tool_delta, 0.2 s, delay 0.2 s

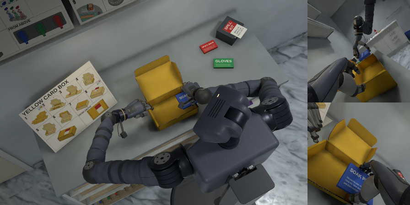R 42 1568 726, 0 100 0, -44 1 90, 79, tips 15 2 124, 21 95 126, 4 96 125, -12 96 122, -27 91 109. L -162 1578 662, 49 83 26, -74 55 -39, 19, tips 15 -23 125, 15 -70 125, 6 -44 75, -10 -40 66, -22 -39 59. Base. Camera 2530, -8 91 41, 100 9 0

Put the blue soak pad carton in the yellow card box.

R589510501500500500485t501524500i500488501m500492500r500496501l500502500 L500500500500500500501t500500500i499500500m500500500r500500500l500500500
